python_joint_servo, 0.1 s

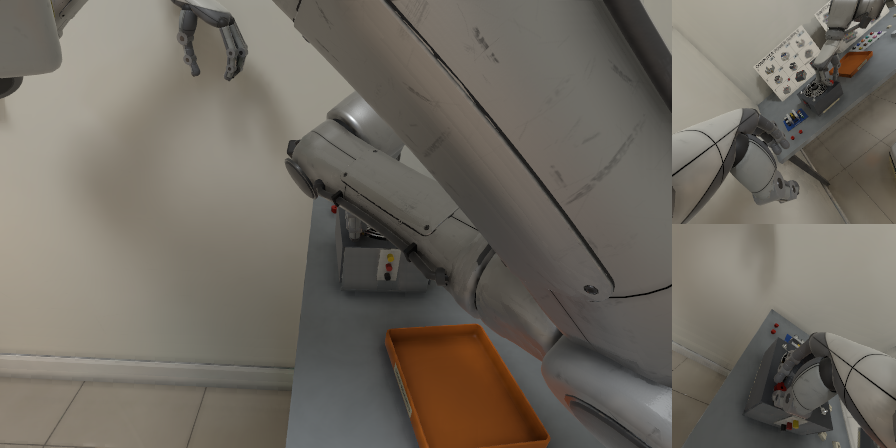R joints 19 48 -62 128 8 -62 47, 464 -132 109, 5 1 -100, 84 54 4, 10, tips 16 37 134, 25 63 135, 6 63 135, -11 43 66. L joints 15 39 -4 133 65 -94 -9, 502 256 270, 0 0 -100, -56 83 0, 49, tips 13 -18 134, 25 -84 135, 6 -84 135, -11 -84 131. Torso joints 849. Base. Camera -1 -447 438, 69 52 -50, 63 -77 7
right.servo_j([0.324, 0.840, -1.084, 2.237, 0.146, -1.074, 0.829])
right.gripper.move(0.010)
right.move_thumb(0.016, 0.037, 0.134)
right.move_index(0.025, 0.063, 0.135)
right.move_middle(0.006, 0.063, 0.135)
right.move_ring(-0.011, 0.043, 0.066)
left.servo_j([0.257, 0.687, -0.072, 2.323, 1.134, -1.642, -0.164])
left.gripper.move(0.049)
left.move_thumb(0.013, -0.018, 0.134)
left.move_index(0.025, -0.084, 0.135)
left.move_middle(0.006, -0.084, 0.135)
left.move_ring(-0.011, -0.084, 0.131)
torso.move(0.849)
base.move(0.000, 0.000, 0.000)

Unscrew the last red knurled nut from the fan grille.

right.servo_j([0.555, 1.011, -1.257, 2.199, 0.529, -0.714, 0.443])
right.gripper.move(0.000)
right.move_thumb(0.017, 0.045, 0.131)
right.move_index(0.024, 0.060, 0.134)
right.move_middle(0.006, 0.060, 0.133)
right.move_ring(-0.011, 0.044, 0.063)
left.servo_j([0.257, 0.688, -0.071, 2.323, 1.135, -1.642, -0.164])
left.move_middle(0.007, -0.084, 0.135)
